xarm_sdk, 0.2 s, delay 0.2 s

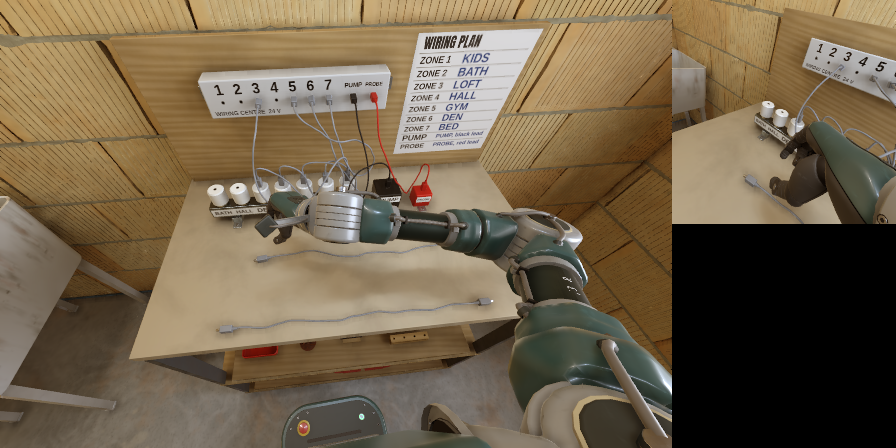R 473 70 137, 7 42 -90, 94 27 20, 17, tips 15 24 124, 15 69 126, 7 44 74, -10 40 66, -21 39 59. Base. Head -9 52. Camera 127 -14 583, 61 -9 -79, -15 -99 0
arm.set_servo_cartesian([472.7, 69.8, 136.8, 167.4, -22.1, 111.0])
arm.set_gripper_position(153)
arm.move_thumb(15.3, 24.1, 124.1)
arm.move_index(15.4, 69.1, 125.6)
arm.move_middle(6.5, 43.7, 74.3)
arm.move_ring(-10.2, 40.3, 66.0)
arm.move_little(-21.3, 38.5, 59.2)
base.move(0.0, 0.0, 0.0)
head.move(-8.7, 52.1)

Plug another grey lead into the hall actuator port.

arm.set_servo_cartesian([478.4, 114.1, 72.7, 173.4, -31.4, 99.3])
arm.set_gripper_position(151)
arm.move_thumb(14.6, 24.7, 125.0)
arm.move_index(14.5, 69.6, 125.6)
arm.move_middle(6.5, 43.6, 74.0)
arm.move_ring(-10.2, 40.4, 65.9)
arm.move_little(-21.5, 39.0, 58.5)
base.move(-0.1, 0.0, 0.0)
head.move(-8.8, 52.1)
